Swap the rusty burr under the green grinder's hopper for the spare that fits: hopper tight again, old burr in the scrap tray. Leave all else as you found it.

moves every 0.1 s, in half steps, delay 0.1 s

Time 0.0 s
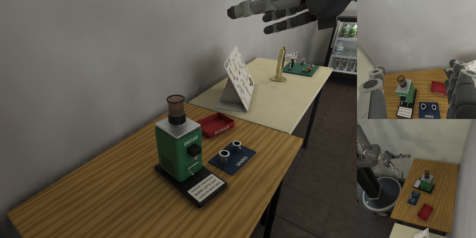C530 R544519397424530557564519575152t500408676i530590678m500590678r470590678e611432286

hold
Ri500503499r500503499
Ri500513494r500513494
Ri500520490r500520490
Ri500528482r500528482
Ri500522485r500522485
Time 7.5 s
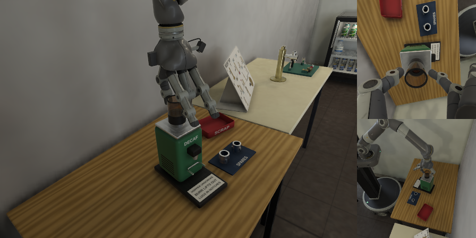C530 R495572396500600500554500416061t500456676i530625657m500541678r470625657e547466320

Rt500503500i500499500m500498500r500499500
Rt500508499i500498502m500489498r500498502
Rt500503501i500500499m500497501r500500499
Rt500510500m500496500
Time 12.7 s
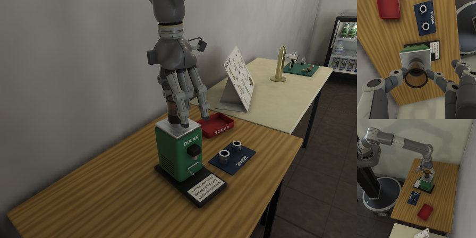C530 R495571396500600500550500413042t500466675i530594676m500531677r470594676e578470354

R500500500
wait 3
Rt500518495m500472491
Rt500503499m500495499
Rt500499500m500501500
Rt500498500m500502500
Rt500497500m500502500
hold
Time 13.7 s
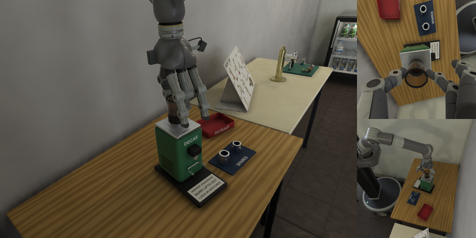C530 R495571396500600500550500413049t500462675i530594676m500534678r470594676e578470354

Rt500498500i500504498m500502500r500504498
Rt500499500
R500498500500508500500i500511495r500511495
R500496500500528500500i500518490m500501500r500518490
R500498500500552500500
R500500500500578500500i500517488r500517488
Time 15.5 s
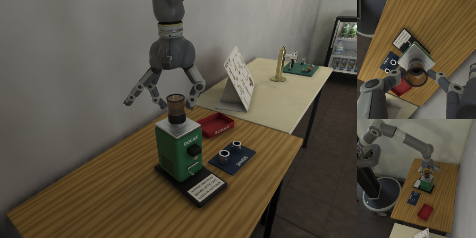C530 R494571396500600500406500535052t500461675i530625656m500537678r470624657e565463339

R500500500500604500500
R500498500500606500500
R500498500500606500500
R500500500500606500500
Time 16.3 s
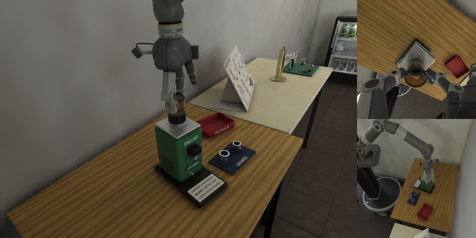C530 R494571396500600500542500591052t500461675i530625656m500537678r470624657e557463330

R500500500500606500500
R500500500500606500500e481502482
R500500500500606500500
R502502500500606500500
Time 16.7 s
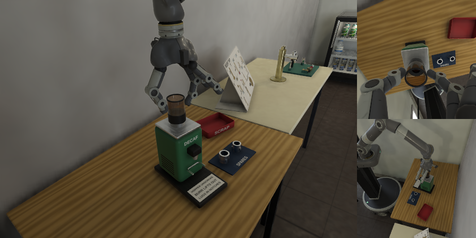C530 R495571396500600500595500530052t500461675i530625656m500537678r470624657e552463326

R500502498500606498500
R498500498500606498500
R500498500500606500500
R500500500502592500500
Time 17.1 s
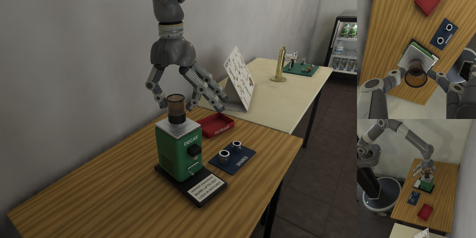C530 R495571396500600500587500451052t500461675i530625656m500537678r470624657e547466320

R500500500500574498500e485510487
R500500500500546500500
R502500502500518500500
hold
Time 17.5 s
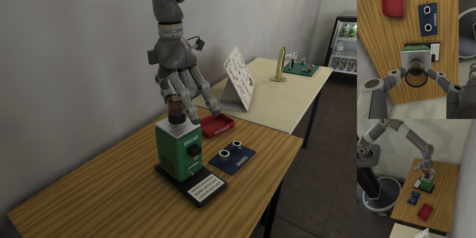C530 R495571396500600500554500416052t500461675i530625656m500537678r470624657e545467318

Rt500501500m500499500
Rt500509500m500491500
R500500500t500504500i500498502m500493499r500499501
Rt500500501i500500501m500500501r500501500
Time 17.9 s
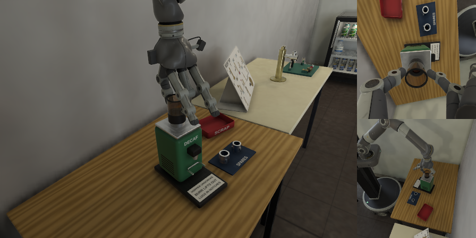C530 R495571396500600500554500416046t500464675i530625656m500534678r470624657e544467318

Rt500508498i500497502m500487497r500498502
Rt500519494i500495504m500470490r500494505
Rt500530489i500492507m500456480r500491507
R500500500500484500500i500493505m500458481r500491507
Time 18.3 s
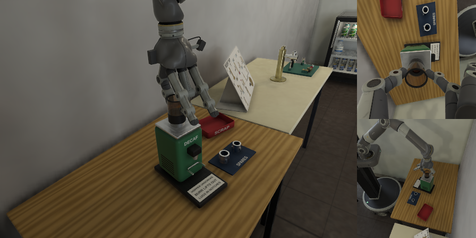C530 R495571396500600500554500416043t500465675i530618663m500532678r470619662e544467318

R500498500500462500500t500530490i500494504m500457481r500494504
R500498500500434500500t500529490i500495504r500497502
R500498500500408500500i500492505
R502498500500396500500i500492505r500502499
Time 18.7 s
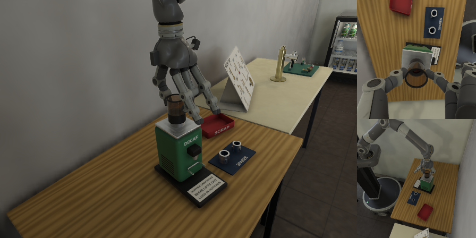C530 R495571396500600500582500442042t500466675i530611668m500531677r470606671e547466321

R502498500500392502500i500495503
R502498500500392502500i500495503
R502498500500394500500
R502498500500394500500
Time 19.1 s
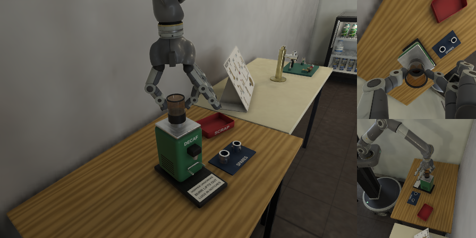C530 R494571396500600500598500521042t500466675i530603673m500531677r470608670e552464326

R502498500500394500500
R502498500500394500500e528494526
R502498500500394500500
R502498500498394502500
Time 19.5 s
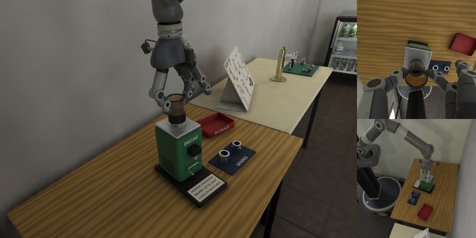C530 R494571396500600500551499586042t500466675i530602674m500531677r470608670e558463331

R502498500498392500500
R502498500500392500500
R502498500500394500500
R502498502500394500500
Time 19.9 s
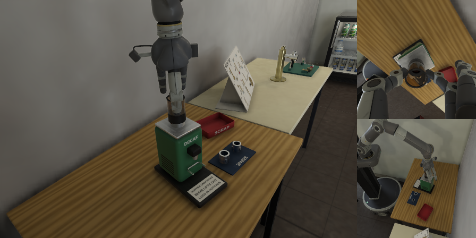C530 R494571396500600500471500596042t500466675i530602674m500531677r470608670e562463335

R502498502498394500500
R502498502498394500500
R502498502500398500500
R502498502500398500500
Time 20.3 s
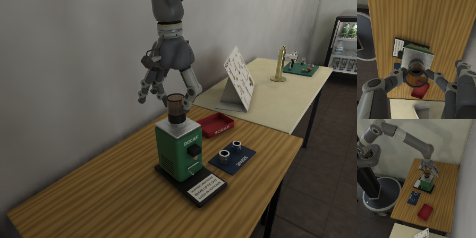C530 R494571396500600500410500544042t500466675i530602674m500531677r470608670e566463339

R502498502500398500500
R502498502500398500500
R500498502500400500500e520508524
R500498502500400500500
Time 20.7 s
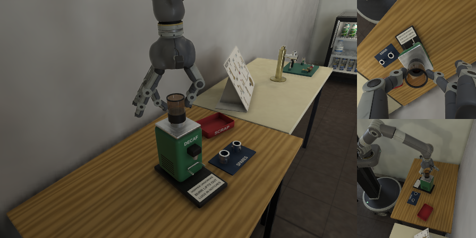C530 R494571395500600500405500468042t500466675i530602674m500531677r470608670e570464344

R500496502500398500500
R500496502500398500500
R500496502500398500500
R500496500500398500500
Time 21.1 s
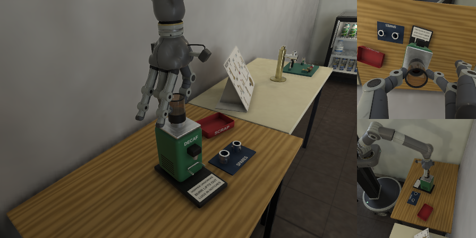C530 R495571396500600500456500410042t500466675i530602674m500531677r470608670e573466348

R500494500500398500500e518512522
R500494500500402500500e531524539
R500494500502416500500e531524537
R500492500502436502500
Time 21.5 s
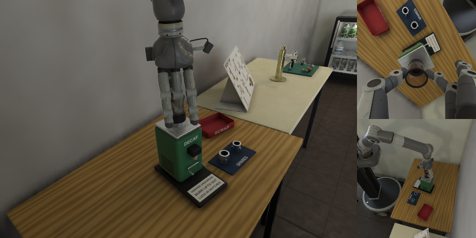C530 R495570396500600500530500405042t500466675i530602674m500532677r470608670e579470355

R500492500500466500500
hold
hold
Rt500527491i500499500m500458482r500499500
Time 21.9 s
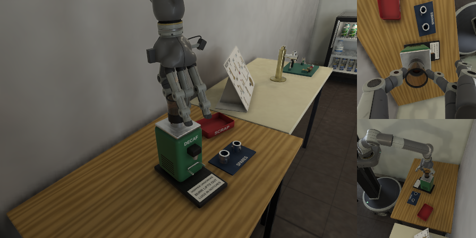C530 R495570396500600500550500414042t500466675i530602674m500532678r470608670e579471356

R500496498t500513497m500479494
R500498498500504502500t500499500i500501500m500500501r500501500
R500500500500522500500t500498500i500501500m500501500r500501500
R500500500500546500500t500498500m500503500r500501500
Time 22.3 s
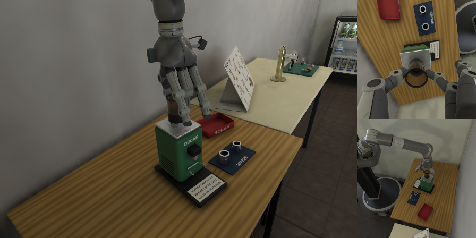C530 R495570396500600500544500410046t500464676i530602674m500534679r470608670e579471355

R500502498500572500500t500498499m500502499e482482474
R500502498500592500500t500498500e469472459
R498498498500600500500
R500498500500602500500t500499500
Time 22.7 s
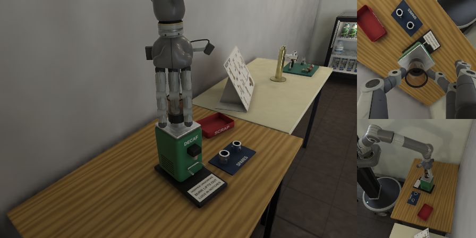C530 R494570395500600500480500402050t500462675i530601674m500535678r470608670e574467349

R502500502500602498500
R502500500500602498500i500504497m500501500r500503498
R500500498500602500500i500509494r500506496
R500500500500602500500i500512492r500510492
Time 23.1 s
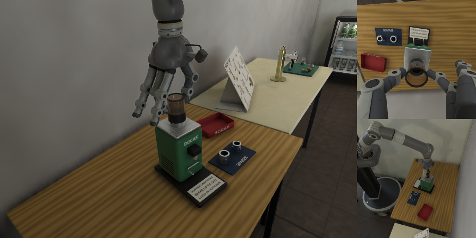C530 R494570396500600500416500445051t500462675i530604672m500536678r470610669e571465345

R500500502500600500500t500499500i500515490r500510492
R500500500500600500500i500514490r500509493
R500500498500602500500i500510492r500509493
R500500500500602500500i500506495r500509493
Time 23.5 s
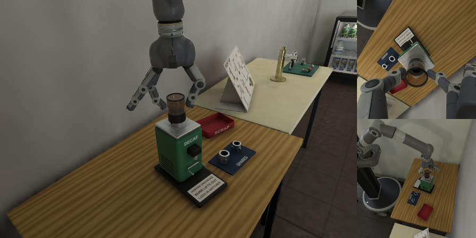C530 R494570396500600500402500521052t500461675i530620661m500536678r470619662e567463340

R500500500500602500500i500504496r500505496
R500500500500604500500i500504496r500504496
R502498500500604500500r500502498e487498485
R500498500500606500500i500505496
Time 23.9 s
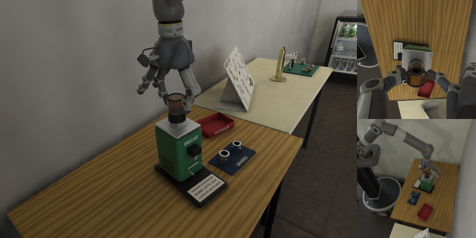C530 R494570396500600500447500585052t500461675i530621660m500536678r470624658e563463336

R500500500500606500500
R500500500500606500500i500504496
R500500500500606500500i500501499
R502500500500606500500
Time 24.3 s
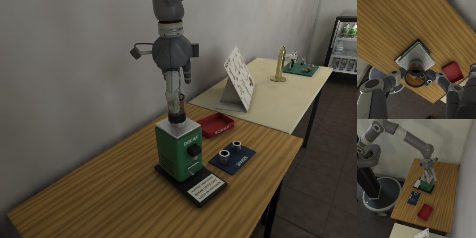C530 R494570396500600500527500596052t500461675i530625656m500536678r470624657e559463332

R502500498500606500500
R500500498500606500500
R500500500500606498500t500500501e481504482
R500500500500606498500
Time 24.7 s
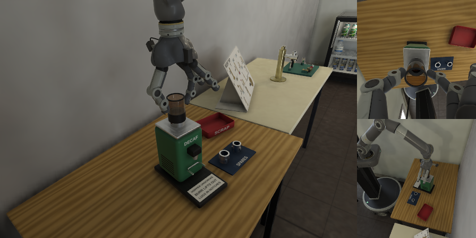C530 R495570396500600500589500546052t500461675i530625656m500536678r470624657e554463327

R500500500500606500500
R500500498500606500500
R500500500500606498500
R500500500500606498500
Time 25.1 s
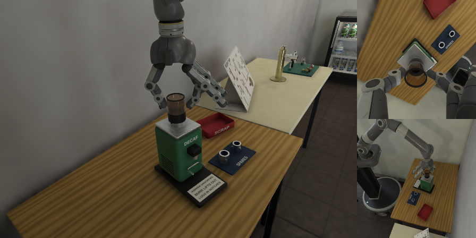C530 R495570396500600499594500466052t500461676i530625656m500536678r470624657e549465322

R498500500502598500500
R500500498502582500500
R500500498500556500500
R500500500500524500500
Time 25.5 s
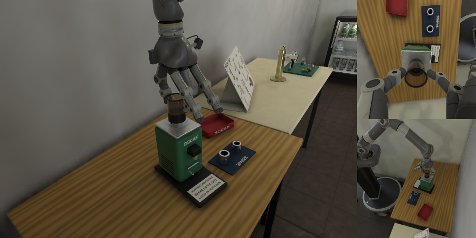C530 R495570395500600500556500417052t500461676i530625656m500536678r470624657e545467318

R500500502500504500500
hold
Rt500506500m500496501
R500500500500500500500
Rm500496500
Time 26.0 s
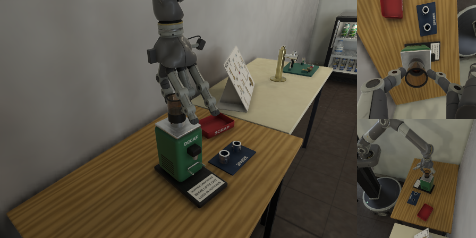C530 R494570396500600500554500416049t500463676i530625656m500535678r470624657e544467318

Rt500501499m500498499
Rt500511497i500496503m500483495r500497502
Rt500522493i500493506m500467488r500493506
Rt500531489i500493506m500456481r500493506
Ri500492506r500492506
